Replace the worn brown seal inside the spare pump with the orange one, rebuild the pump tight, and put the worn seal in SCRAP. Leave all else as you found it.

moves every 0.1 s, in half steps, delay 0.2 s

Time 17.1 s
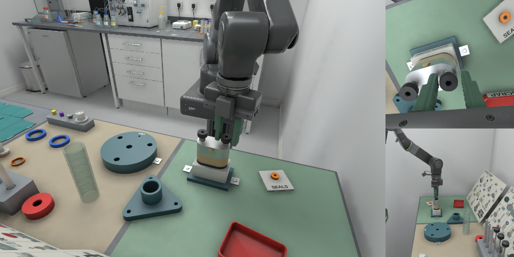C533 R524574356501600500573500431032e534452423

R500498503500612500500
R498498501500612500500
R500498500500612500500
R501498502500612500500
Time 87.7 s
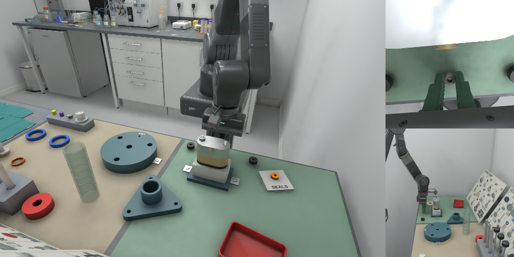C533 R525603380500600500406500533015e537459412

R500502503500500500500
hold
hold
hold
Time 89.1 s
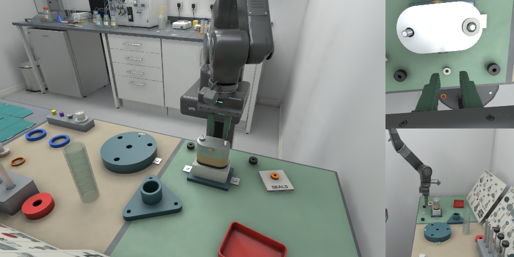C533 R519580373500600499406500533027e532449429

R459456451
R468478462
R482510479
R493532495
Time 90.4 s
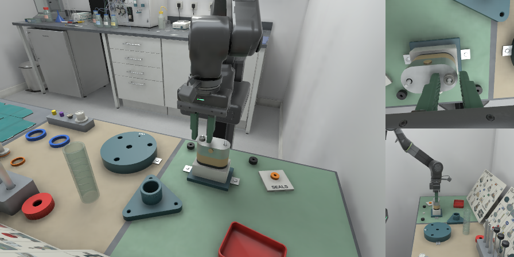C533 R510576361500600500406500533021e528452424

hold
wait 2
R500478503
R501458504
R503466516
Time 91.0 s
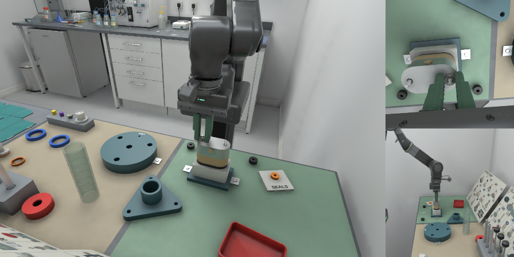C533 R510575361500600500406500533015e528451425

R506494532
R508524553
R512546571
R513564575
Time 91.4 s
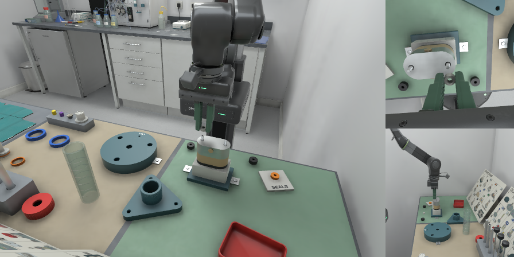C533 R511573367500600500406500533015e528449430

R512576568
R510586552
R507590536
R503580519
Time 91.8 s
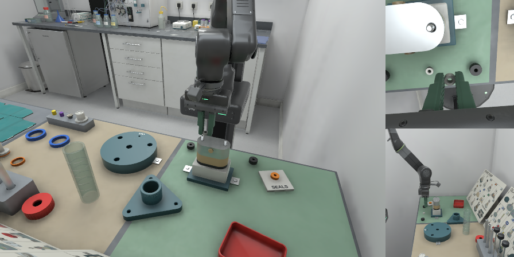C533 R514589381500600500406500534015e530451425

R501562507
R500538503
R498520501500500500512
R500508503
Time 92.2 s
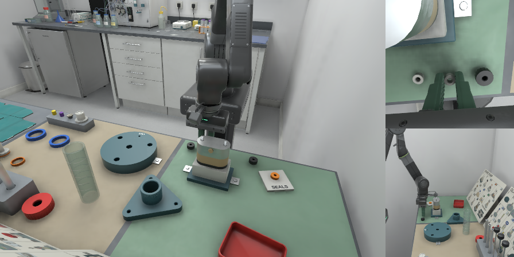C533 R514603384500600500406500534015e530458413

hold
hold
hold
hold
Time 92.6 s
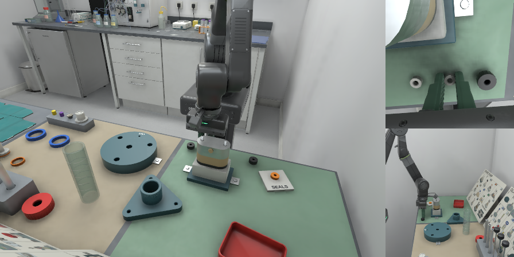C533 R514604384500600500406500534027e530459412

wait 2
R500470500
R500438497500500500540
R501412489498500501540
R502402475500500500540
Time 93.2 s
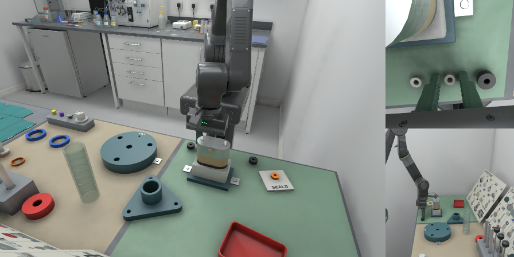C533 R514600383500600500406500534027e530455418

R504404452500500500540
R507414434500500500540
R510426421500500500540
R509440420500500500530
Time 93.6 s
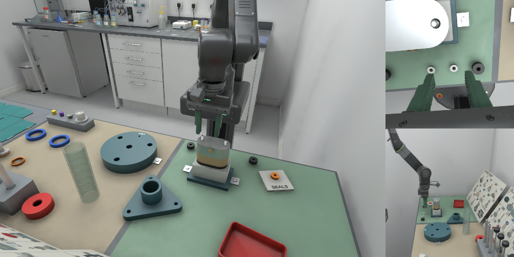C533 R515580376500600500406500533063e530448431

R506466435
R504496458
R503536482
R502568496
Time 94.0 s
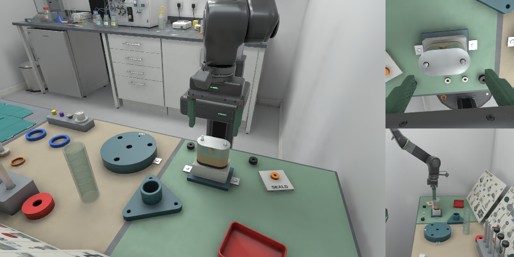C533 R516570360500600500406500533097e531450427

R501580502
R498572501
R500548503
R500526503
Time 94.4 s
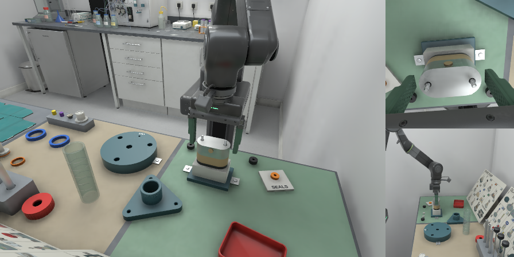C533 R517584359500600500406500533097e531456416

R500508503
hold
hold
R500498503500500500460
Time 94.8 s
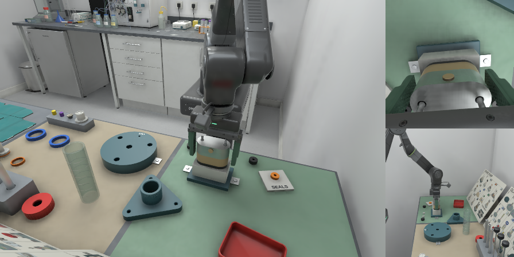C533 R517589359500600500406500533097e531458414

R500500503500500500460
R500500503500500500460
hold
R500498503500500500460
R500498500500500500490
R500498500500500500490
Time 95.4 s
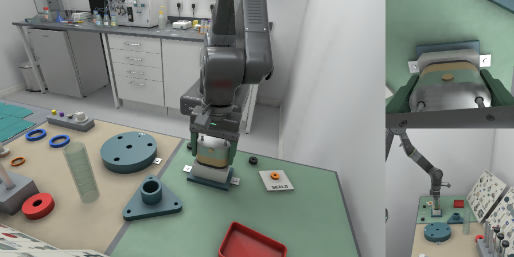C533 R517590359500600500406500533082e531458414

R501498502499500498490
R500498503
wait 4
R500490503
R500484503
R500474500
R500466500
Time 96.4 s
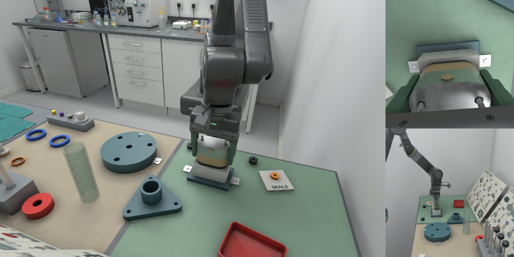C533 R517589359500600500406500533082e531457415

R500456500
R500456503
R500458503
R500460503
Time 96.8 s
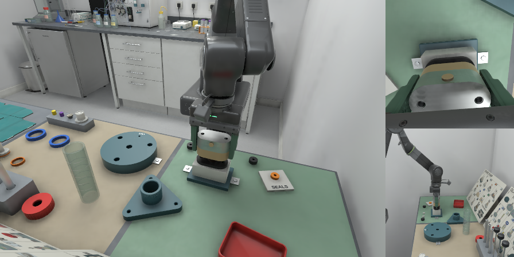C533 R517582359500600500406500533082e531454419

R498460501
R500460500
R500464503
R500470503
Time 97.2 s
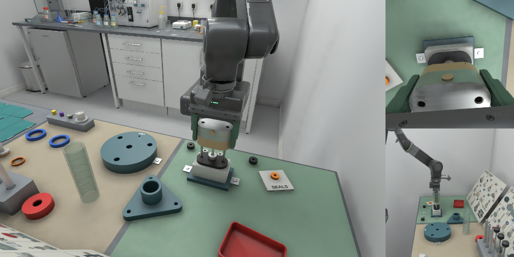C533 R517575359500600500406500533082e531452424

R500480503
hold
hold
hold
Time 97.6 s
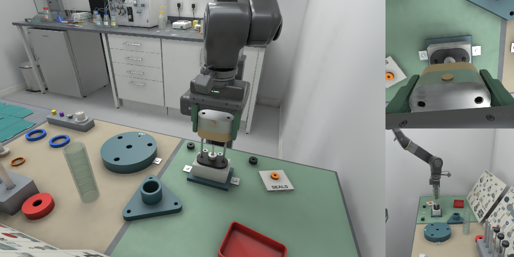C533 R517571359500600500406500533082e531450427

hold
R502478499
R506464495
R523476478
R542500460
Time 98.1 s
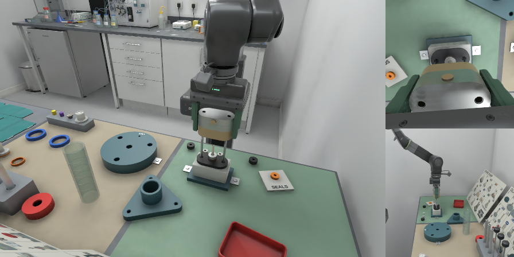C533 R517567358500600500406500533082e531450428

R559520443
R567526436
R567534436
R564540439
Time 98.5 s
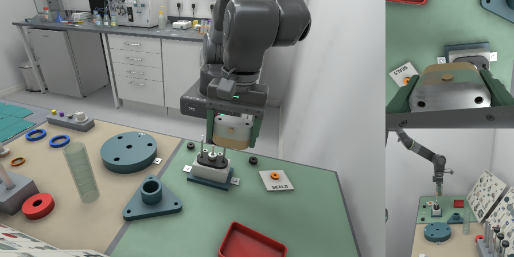C533 R529571346500600500406500533082e536455419

R556554445
R548568455
R533582467
R519586482
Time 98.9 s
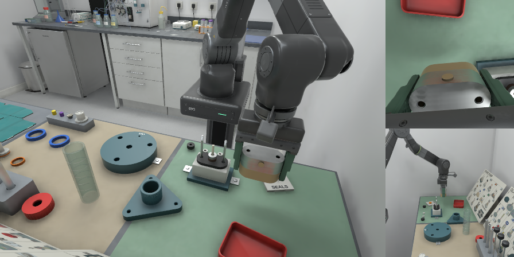C533 R541584334500600500406500533082e544466405

R508574494
R503556500
R498534504
R498520504500500500515
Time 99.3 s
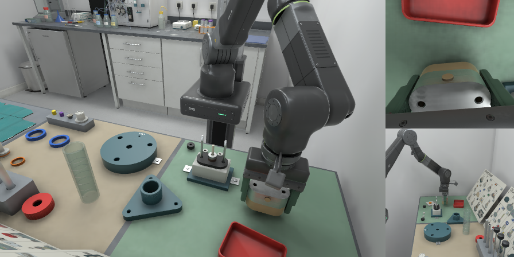C533 R544601331500600500406500533082e547476395

R497506503
hold
hold
hold
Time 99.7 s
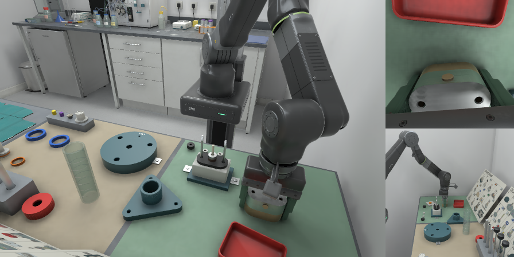C533 R544604331500600500406500533093e547477394

hold
hold
R500498503
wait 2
R500474503
R500450503
R500434503
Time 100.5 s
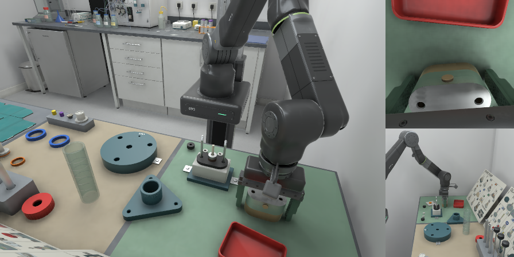C533 R544604331500600500406500533097e547476395

R497430503500502500460
R492426506500516500460
R487426513500530500460
R480434522500538500500
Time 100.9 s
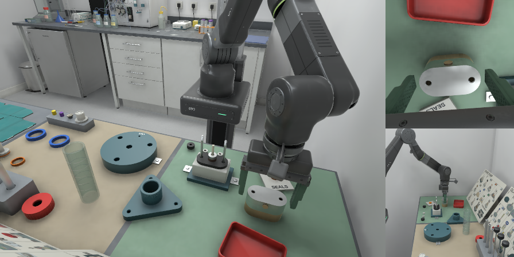C533 R544590331500600500406500535097e545469402

R469442531500540500460
R461452541500540500476
R455458546500538500500
R452466548500538500500
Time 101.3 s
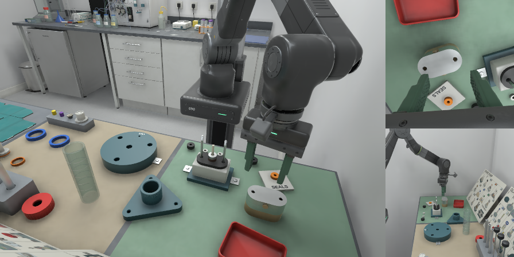C533 R539576336500600500420500560057e541460411

R450472550501538502500
R451478551501538502500
R450482552500538500500
R448488554500538500500
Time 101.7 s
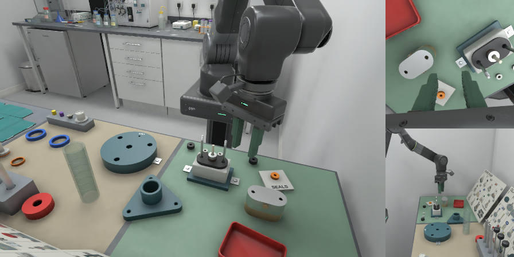C533 R529570346500600500440500580033e536454420

R451496551500536500500
R464512538500522500500
R480524522
R491518511
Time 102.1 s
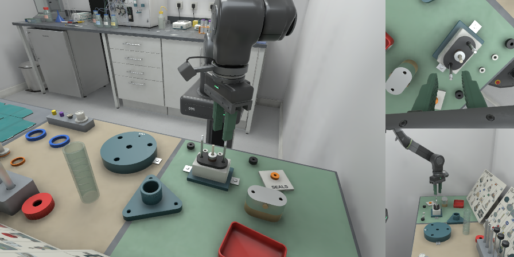C533 R518568357500600500464500593033e531450427

R498506504
hold
hold
hold
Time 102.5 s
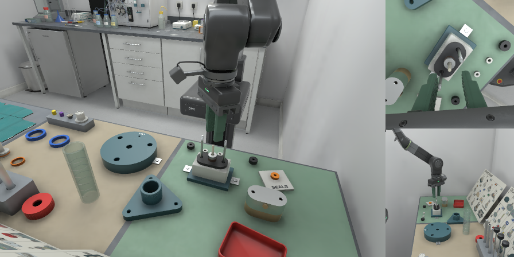C533 R517572359500600500465500594033e531451426

hold
R500514503
R500534503
R501550502
R501556502
R500550503
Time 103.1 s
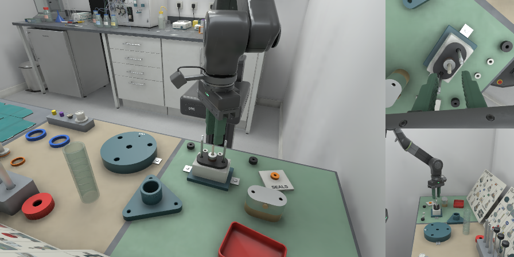C533 R517577359500600500465500594033e531453421

R498538501
R500524503
R500512503
R500504503
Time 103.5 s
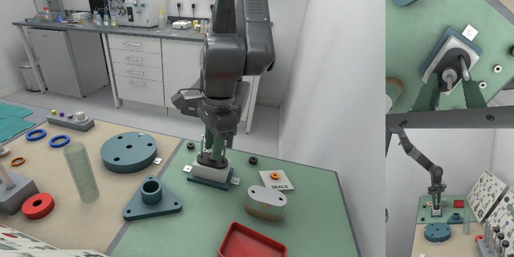C533 R517587359500600500465500594033e531457415

hold
hold
R498498501500500500482
hold
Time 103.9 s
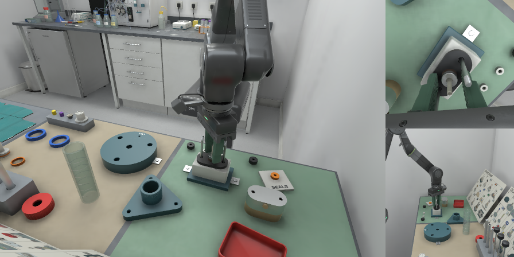C533 R517588359500600500465500594033e531457415

R500498503
hold
hold
R501498502
hold
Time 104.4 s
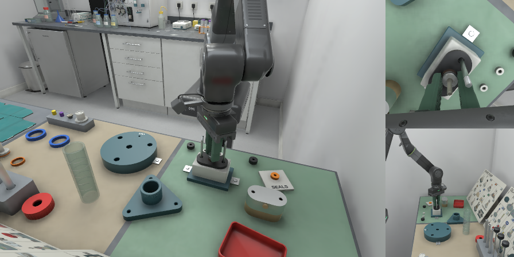C533 R517588359500600500465500594021e531457415

R500498503498500501492
hold
R500498503500500500500
hold
hold
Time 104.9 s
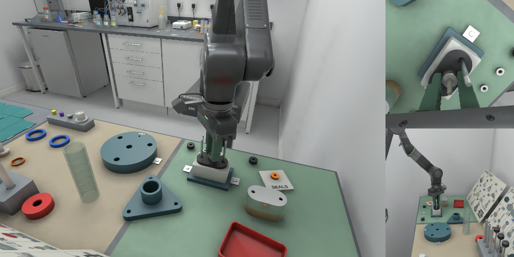C533 R517588359499600500465500594021e531457415

R500474503
R501448502
R500426503
R500420503
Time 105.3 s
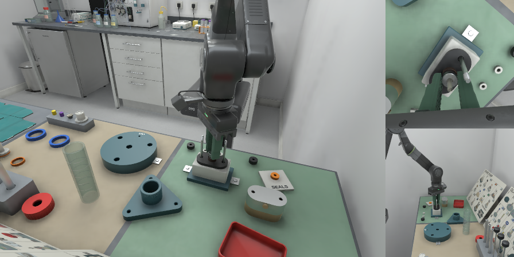C533 R517583359500600500465500594021e531455419

R503426503
R505446506
R520484520
R534518531
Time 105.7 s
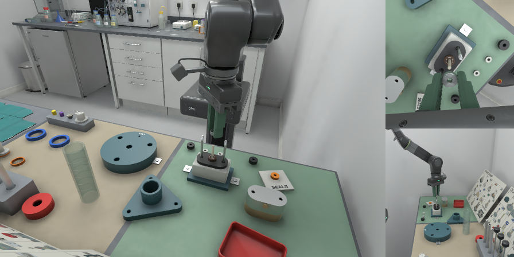C533 R517568359500600500465500594021e531449429

R550546544
R556560552
R556570552
R550576547
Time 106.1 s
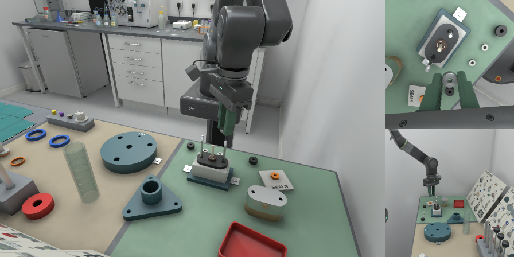C533 R527576368499600500465500594021e535449430

R538586536
R525590523
R513578513
R504560507
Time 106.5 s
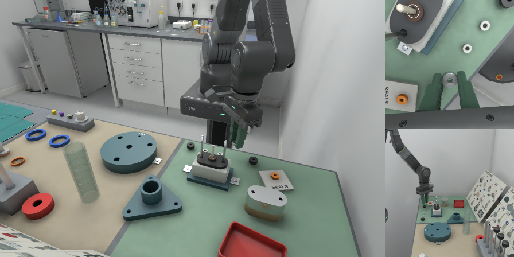C533 R536595375499600500465500594021e542455420

R500538503
R498520501499500498512
R498508501
hold
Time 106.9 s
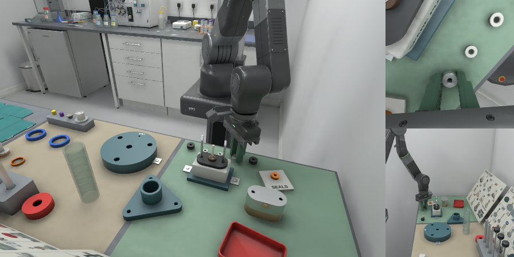C533 R536604376500600500465500594021e544461412

hold
hold
hold
hold
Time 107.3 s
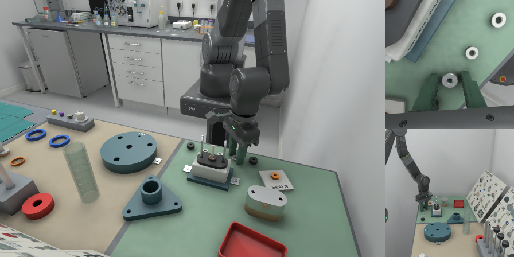C533 R536605376500600500465500594033e544461411

hold
R498474501
R498446501
R493422498
R487410490
R475406479
